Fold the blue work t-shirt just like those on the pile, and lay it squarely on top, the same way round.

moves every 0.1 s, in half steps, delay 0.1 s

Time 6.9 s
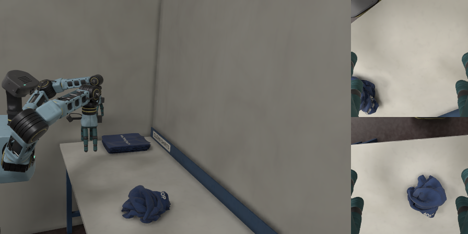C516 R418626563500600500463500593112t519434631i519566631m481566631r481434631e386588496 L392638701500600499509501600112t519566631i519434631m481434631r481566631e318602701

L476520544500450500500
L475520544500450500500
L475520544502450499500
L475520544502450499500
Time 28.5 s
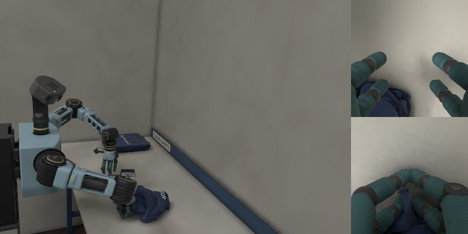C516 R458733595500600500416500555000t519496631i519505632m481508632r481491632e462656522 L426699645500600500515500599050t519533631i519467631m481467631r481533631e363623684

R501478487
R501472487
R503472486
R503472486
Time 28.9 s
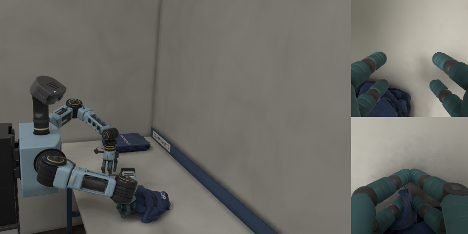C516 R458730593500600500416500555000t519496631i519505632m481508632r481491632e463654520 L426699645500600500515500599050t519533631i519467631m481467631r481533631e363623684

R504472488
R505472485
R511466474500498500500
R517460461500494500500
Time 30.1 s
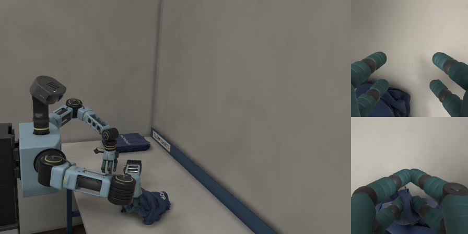C516 R467711576500600500411500545000t519496631i519505632m481508632r481491632e464644501 L426699645500600500515500599050t519533631i519467631m481467631r481533631e363623684

R526452447500490500500
R528450446500490500500
R527452444498488501500
R526452447498488501500
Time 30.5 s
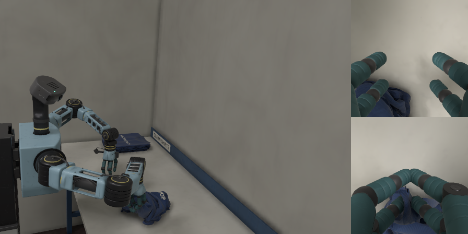C516 R472703567500600501408500540000t519496631i519505632m481508632r481491632e462640492 L426699645500600500515500599050t519533631i519467631m481467631r481533631e363623684

R526452447498488501500
R526452447500490500500
R526450447500490500500
R526450447500490500500
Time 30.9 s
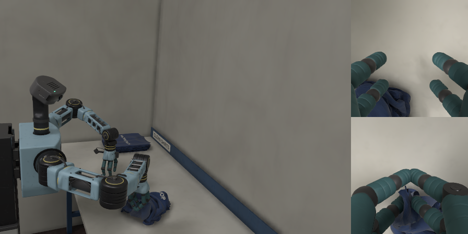C516 R477696559500600501406500534000t519496631i519505632m481508632r481491632e459637485 L426699645500600500515500599050t519533631i519467631m481467631r481533631e363623684

R525452445498488501500
R526452447498488501500
R526452447498488501500 L498500501
R525454449500490500500
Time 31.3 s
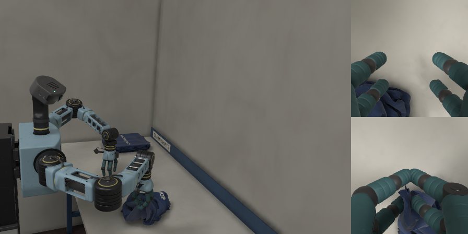C516 R481688550500600501404500528000t519496631i519505632m481508632r481491632e456635478 L426699645500600500515500599050t519533631i519467631m481467631r481533631e363623684

R518466463500492500500
hold
R501492491
hold
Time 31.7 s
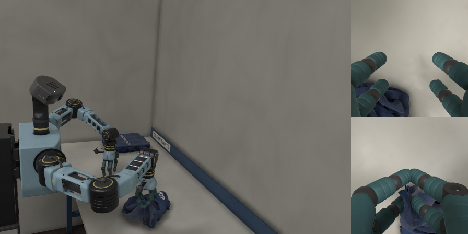C516 R484683544499600501403499524000t519496631i519505632m481508632r481491632e453634474 L426699645500600500515500599050t519533631i519467631m481467631r481533631e363623684

hold
hold
hold
hold
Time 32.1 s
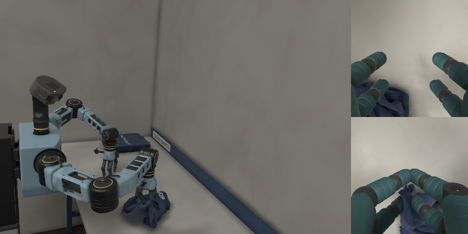C516 R484683544499600500403499524000t519496631i519505632m481508632r481491632e453634474 L426699645500600500515500599050t519533631i519467631m481467631r481533631e363623684

R498498501
hold
hold
R498498501
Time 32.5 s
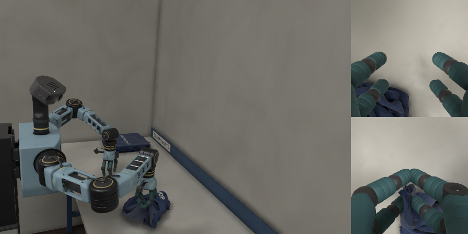C516 R484683544499600500403499524000t519496631i519505632m481508632r481491632e453634474 L426699645500600500515500599050t519533631i519467631m481467631r481533631e363623684

hold
hold
hold
hold
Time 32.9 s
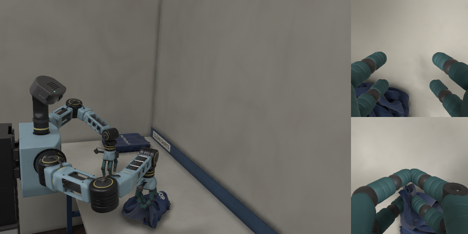C516 R484683544499600500403499524000t519496631i519505632m481508632r481491632e453634474 L426699645500600500515500599050t519533631i519467631m481467631r481533631e363623684

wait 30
R497474510507500497500 L496486506499504496500t500503500i500498500m500498500r500502500
R495448521515500494500 L495474510495510493500t500514500i500486500m500486500r500514500
R495428530521500494500 L493464516494514490500t500525500i500474500m500474500r500526500
R492420533523500493500 L492460518493514488500t500529500i500470500m500470500r500530500
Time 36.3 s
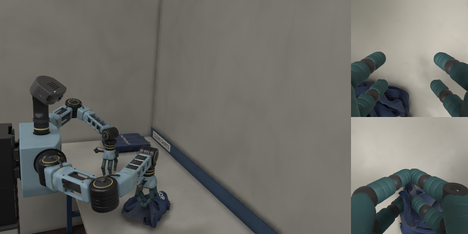C516 R484680546500600503403500524000t519496631i519505632m481508632r481491632e453633474 L426698646502600499517500599057t519537631i519464631m481464631r481536631e361623684

R494418535524500495500 L493460520492514486500
R494418535524500495500e499476503 L494460522490514487500
R496420534524500495500 L493460520491516488500i500496499r500504499
R494418535523500493500 L493460520493516488500
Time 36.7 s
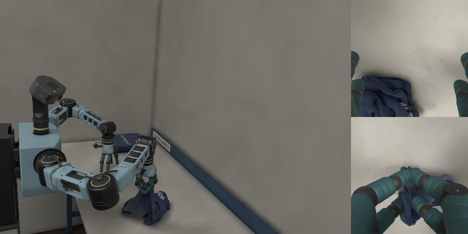C516 R484667552504599516403500524000t519496631i519505632m481508632r481491632e453631474 L425692649509599495525503597112t519566631i519435632m481435632r481565632e353624686

R494418533523500493500 L493460520493516488500
R494418533526500494500 L495460519493514488500
R494420533526500494500 L495460519493514488500
R494418535526500494500 L495460519492514486500
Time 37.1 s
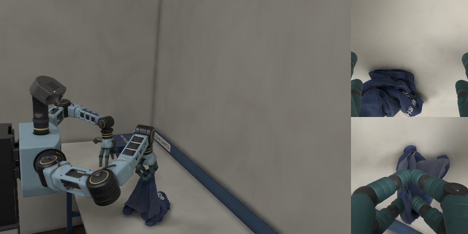C516 R483654557507596528403500524000t519496631i519505632m481508632r481491632e453627475 L424685652515598489534505594112t519566631i519434631m481433631r481566631e346625687

R494418535523498493500 L493460520492514486500
R494418535523498493500 L493460520493514488500
R494418535523500493500 L493460520493514488500
R494420533526500494500 L494460517493516488500
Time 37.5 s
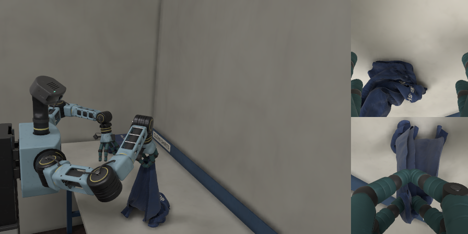C516 R483641563510591540403500524000t519496631i519505632m481508632r481491632e454625476 L424679655521596484541506591112t519566631i519434631m481433631r481566631e339627687

R494420533526500494500 L494460517491516488500
R494418533526500494500 L494460517491516488500
R494418528524500495500 L495460519490514487500
R494416524523500493500e500476511 L493460520492514486500
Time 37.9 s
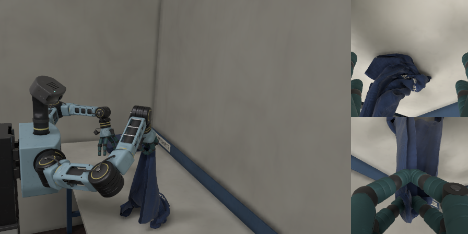C516 R482628569513584552403500524000t519496631i519505632m481508632r481491632e454622479 L423672658525594477550507587112t519566631i519434631m481433631r481566631e335629687

R495414519523500493500 L493460520492514486500
R494414517523500493500 L492460518493514488500
R493414516524500495500 L494458517493514488500
R494414517524500495500 L494460517493516488500
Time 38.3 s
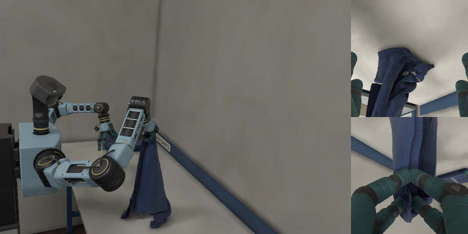C516 R482615573516577562403500524000t519496631i519505632m481508632r481491632e454618481 L423666661530591471557507582112t519566631i519434631m481433631r481566631e331630686

R494414517524500495500 L495460519493516488500
R494412517523500493500 L495460519492516486500
R493412516523500493500 L495460519492514486500
R493412516523500493500 L495460519492514486500
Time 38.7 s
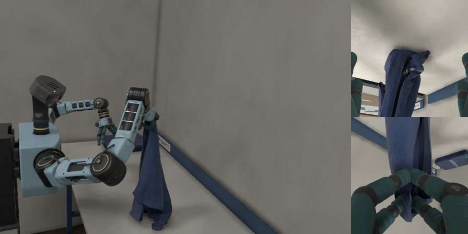C516 R481601577517568571403500524000t519496631i519505632m481508632r481491632e455615484 L422660664534587465564506576112t519566631i519434631m481433631r481566631e329630686

R494414517523500493500 L494460517493514488500
R494414517523500493500 L494460517493514488500
R494414517524500495500 L494460517491514488500
R494414517524500495500 L495460519491516488500
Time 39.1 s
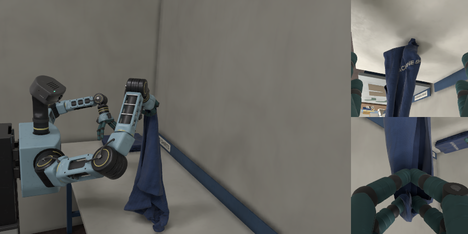C516 R481587580520559579403501524000t519496631i519505632m481508632r481491632e455611487 L422653667537583458570504571112t519566631i519434631m481433631r481566631e328630685

R494414517524500495500 L495460519492516486500
R493414516523500493500 L495460519492516486500
R493414516523500493500 L494460517492514486500
R493412516523500493500 L494462517493514488500
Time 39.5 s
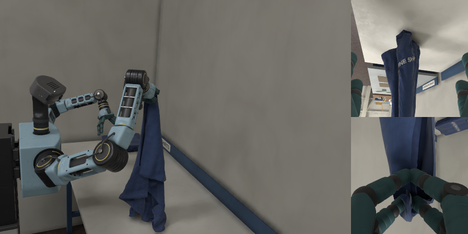C516 R480573583521548585403500524000t519496631i519505632m481508632r481491632e455607491 L421647671539578451577502564112t519566631i519434631m481433631r481566631e328630685

R494412517523500493500 L495472510
R494414517524500495500
R494414517524500495500 L498494501499502498500
R493414516523500493500
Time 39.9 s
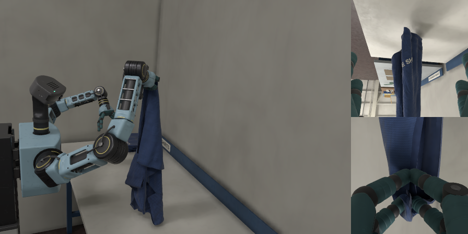C516 R479559586522537590403500523000t519496631i519505632m481508632r481491632e454602497 L420642673539575447580500560112t519566631i519434631m481433631r481566631e329629686

R493414516523500493500
R493414516523500493500 L497498497
R494414517524502495500
R494414517524502495500
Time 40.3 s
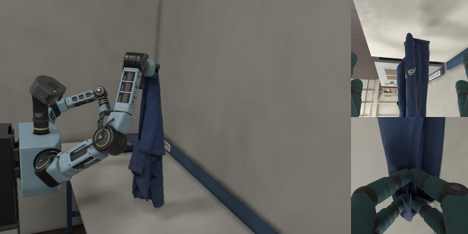C516 R479545590522526594403500523000t519496631i519505632m481508632r481491632e452597502 L420642673540574446581500559112t519566631i519434631m481433631r481566631e329629686

R494414517524502495500
R495418515523500493500
R495440510517500495500
R497466503
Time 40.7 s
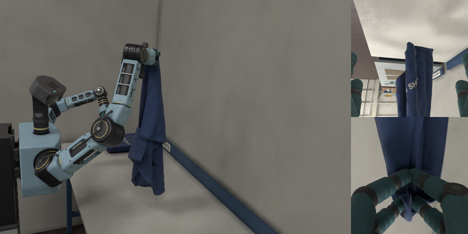C516 R478531593523514596403500523000t519496631i519505632m481508632r481491632e448591509 L420642673540574446580500559112t519566631i519434631m481433631r481566631e329629686

hold
hold
hold
hold
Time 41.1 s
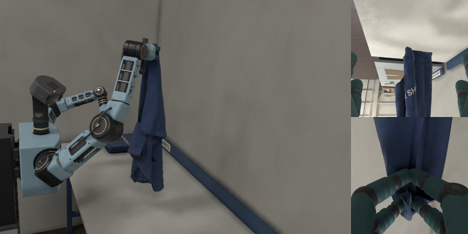C516 R478527594523509597403500523000t519496631i519505632m481508632r481491632e447590511 L420642673540574446580500559112t519566631i519434631m481433631r481566631e329629686

hold
hold
R498498494
hold
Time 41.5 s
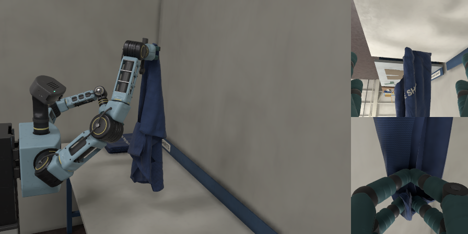C516 R478527594523509597403500523000t519496631i519505632m481508632r481491632e447590511 L420642673540574446581500559112t519566631i519434631m481433631r481566631e329629686

hold
hold
hold
hold
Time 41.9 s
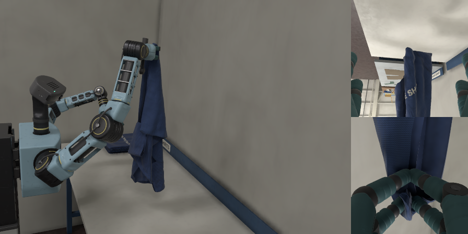C516 R478527594523509597403500524000t519496631i519505632m481508632r481491632e447590511 L420642673540574446581500559112t519566631i519434631m481433631r481566631e329629686

hold
hold
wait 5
R498504494502510499500
R498506494502520499500
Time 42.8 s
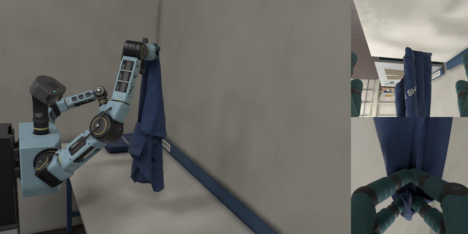C516 R478527594523509597403500524000t519496631i519505632m481508632r481491632e447590511 L420642673540574446580500559112t519566631i519434631m481433631r481566631e329629686

R498510494502528499500
R496510495500530500500e491496471
R496510495500530500500
R496510495500530500500
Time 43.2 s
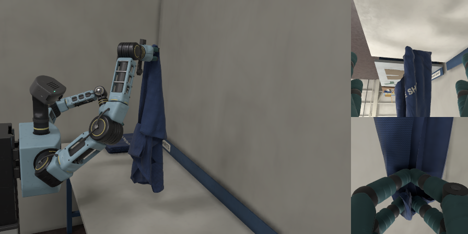C516 R478529593535509593407500536000t519496631i519505632m481508632r481491632e447590507 L420642673540574446581500559112t519566631i519434631m481433631r481566631e329629686

R498510494500530500500
R499510496500532500500
R499512496500532500500
R497510497501532497500
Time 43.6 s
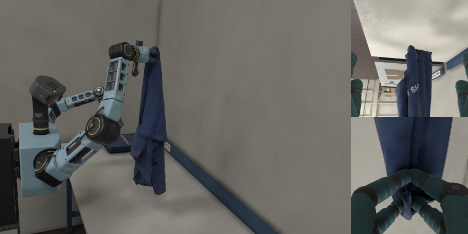C516 R479530593551509586414500551000t519496631i519505632m481508632r481491632e445589503 L420642673540574446581500559112t519566631i519434631m481433631r481566631e329629686

R497512497502532499500
R498510494500532500500
R499510496500532500500
R499510496500530500500
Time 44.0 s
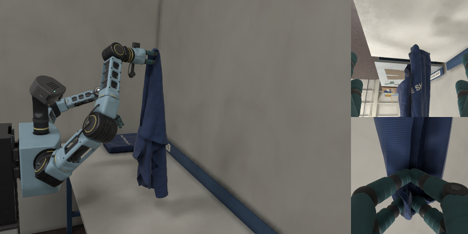C516 R479532593565508576424500565000t519496631i519505632m481508632r481491632e442587503 L420642673540574446581500559112t519566631i519434631m481433631r481566631e329629686

R497510497500530500500
R499510496500532500500
R499510496500532500500
R499510496500532500500
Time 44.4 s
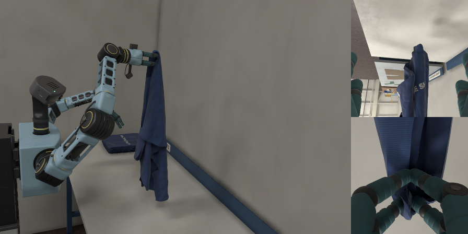C516 R479534593577509563436500577000t519496631i519505632m481508632r481491632e440584504 L420642673540574446581500559112t519566631i519434631m481433631r481566631e329629686

R499510496502532499500
R499510496502532499500
R499510496502532499500
R499512498500532500500
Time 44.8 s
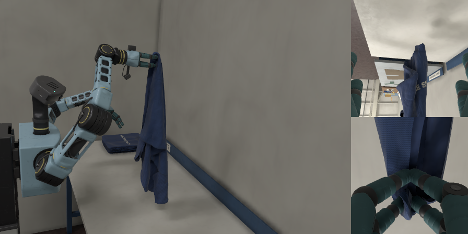C516 R480536593587508549451500587000t519496631i519505632m481507632r481491632e437581508 L420642673540574446581500559112t519566631i519434631m481433631r481566631e329629686

R499512498500532500500
R499510496500532500500
R499510496500532500500
R499510496500532500500
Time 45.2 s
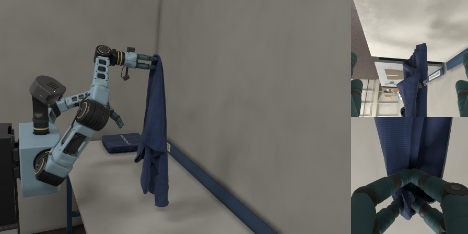C516 R480538592594509533467500594000t519496631i519505632m481507632r481491632e434579513 L420642673540574446580500559112t519566631i519434631m481433631r481566631e329629686

R500510496500532500500
R499510498502532499500
R499510498501532497500
R499512498501532497500
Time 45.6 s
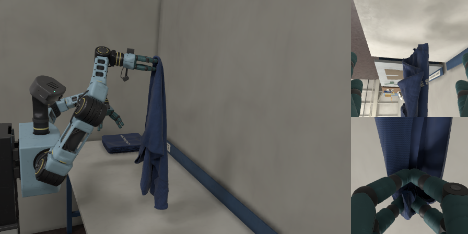C516 R481540592598509516483500599000t519496631i519505632m481507632r481491632e430577519 L420642673540574446580500559112t519566631i519434631m481433631r481566631e329629686

R499512498500532500500m500462471
R500512496500532500500
R500510496500530500500
R501510497500532500500
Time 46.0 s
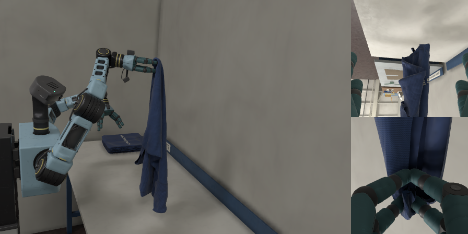C516 R481542592600509499501500600000t519496631i519505632m481507632r481491633e427577527 L420642673540574446580500559112t519566631i519434631m481433631r481566631e329629686

R501510497500532500500r500541469
R499512498500530500500
R499508496501522497500
hold
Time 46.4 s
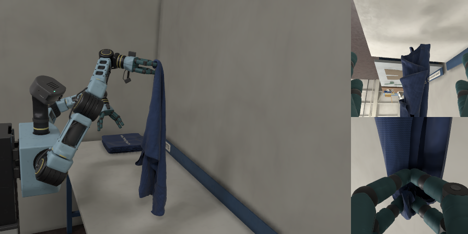C516 R481544592598509482518500598000t519496631i519505632m481507632r481491633e424578536 L420642673540575446580500559112t519566631i519434631m481433631r481566631e329629686

hold
hold
R499500496500500500500
hold
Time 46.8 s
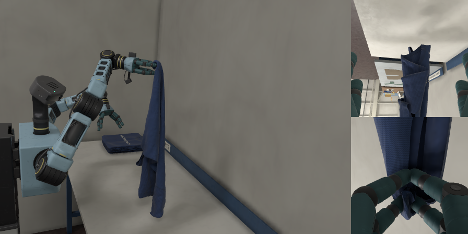C516 R481544592597508477523499597000t519496631i519505632m481507631r481491633e423579538 L420642673540574446580500559112t519566631i519434631m481433631r481566631e329629686

hold
hold
R498498494
hold
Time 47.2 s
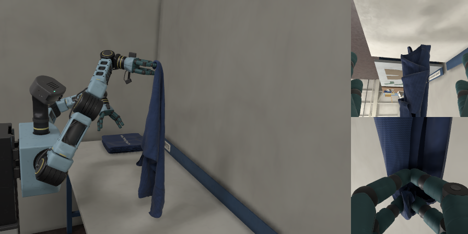C516 R481545592597508477523500597000t519496631i519505632m481507631r481491633e423579538 L420642673540574446581500559112t519566631i519434631m481433631r481566631e329629686

hold
hold
hold
hold
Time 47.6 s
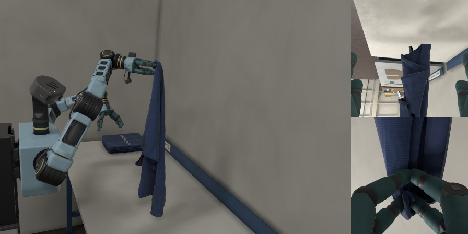C516 R481544592597508477523500597000t519496631i519505632m481507631r481491633e423579538 L420642673540574446581500559112t519566631i519434631m481433631r481566631e329629686

hold
hold
hold
hold
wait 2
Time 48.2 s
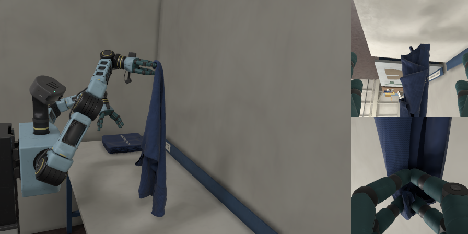C516 R481544592597508477523500597000t519496631i519505632m481507631r481491633e423579538 L420642673540574446581500559112t519566631i519434631m481433631r481566631e329629686

hold
hold
hold
hold
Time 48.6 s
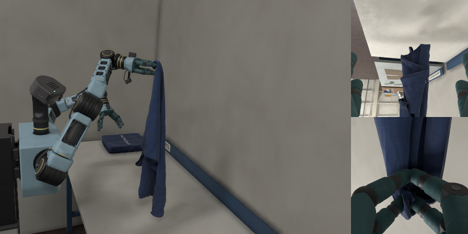C516 R481544592597508477523500597000t519496631i519505632m481507631r481491633e423579538 L420642673540574446580500559112t519566631i519434631m481433631r481566631e329629686

hold
hold
hold
L510492483494500496500t500498500i500503500m500503500r500497500
L524486467488500492500t500488500i500512500m500512500r500488500
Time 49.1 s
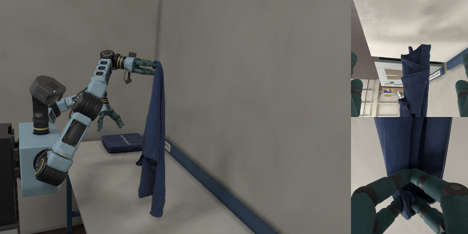C516 R481544592597508477523500597000t519496631i519505632m481507631r481491633e423579538 L420642673540574446580500559112t519566631i519434631m481434631r481566631e329629686

L532480455485500489500i500512500r500488500e511486500
L536478449482502488500t500489500i500511500m500510500r500489500e513486501
L535478447482502488500t500489499i500511499m500510499r500489499
L536478449482500488500t500489500i500511500m500510500r500489500
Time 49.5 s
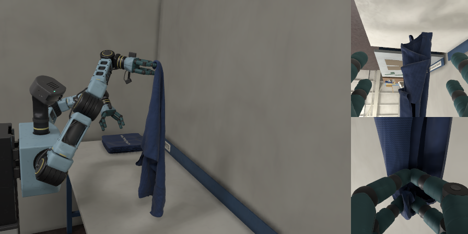C516 R481544592597508477523500597000t519496631i519505632m481507631r481491633e423579538 L426639667543567440581500559090t519553631i519447631m481446632r481553631e331628686

L536478449482500488500t500489500i500511500m500510499r500489500
L536478449482500488500t500488500i500512500m500511500r500488500
L537478447481502486500t500488500i500512500m500511500r500488500
L537478447481500486500t500488500i500512500m500512500r500488500
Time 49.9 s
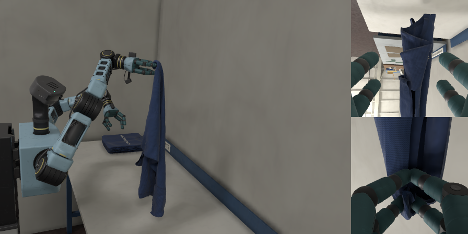C516 R481544592597508477523500597000t519496631i519505632m481507631r481491633e423579538 L432636659547559434581501558062t519538631i519460631m481458631r481540631e333627686

L537478447481500486500t500495500i500510500m500511500r500490500
L536478449482500488500t500496500i500505500m500505500r500495500
L536480449482502488500t500498500i500504500m500505500r500496500
L536480449481502486500t500496499i500504499m500504499r500496499
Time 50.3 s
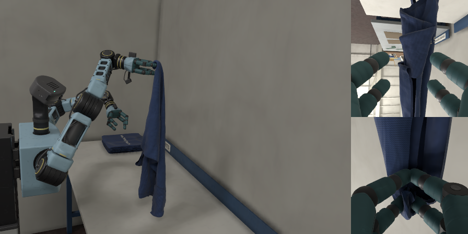C516 R481544592597508477523500597000t519496631i519505632m481507631r481491633e423579538 L438632651550548428582501558044t519530631i519470631m481468631r481530631e336626686

L536478449481500486500t500493499i500510498m500510498r500490498
L535478447481500486500t500499500i500501500m500502500r500499500
L535478447482500488500t500502500
L535480447482500488500i500496501r500504501
